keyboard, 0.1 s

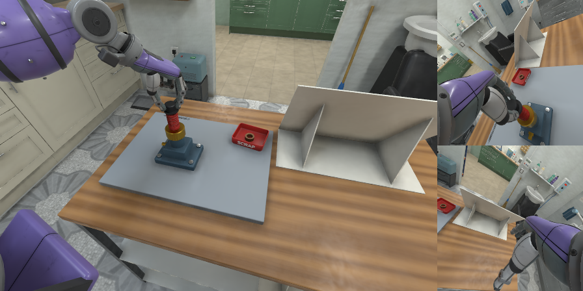R 349 128 104, 0 100 0, 52 0 86, 96, tips 15 -12 123, 21 106 124, 4 106 125, -13 107 122. L -124 289 442, 0 100 0, -87 0 -50, 22, tips 16 -27 124, 24 -63 126, 6 -65 125, -10 -43 56. Base. Head 31 45. Camera 1309, 0 71 71, 100 0 0

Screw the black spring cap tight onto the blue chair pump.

L> e6 x15
